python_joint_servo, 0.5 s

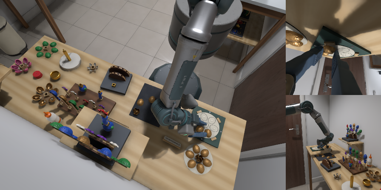R joints -6 69 78 -131 -68 40, 571 228 29, -37 67 -64, -91 -41 9, 30. Torso joints 244. Base. Camera 872 79 699, -40 -20 -89, -49 87 3
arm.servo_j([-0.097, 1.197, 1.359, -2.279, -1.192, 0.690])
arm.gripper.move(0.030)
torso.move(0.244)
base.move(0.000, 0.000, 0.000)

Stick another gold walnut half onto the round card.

arm.servo_j([-0.098, 1.197, 1.359, -2.280, -1.193, 0.693])
arm.gripper.move(0.045)
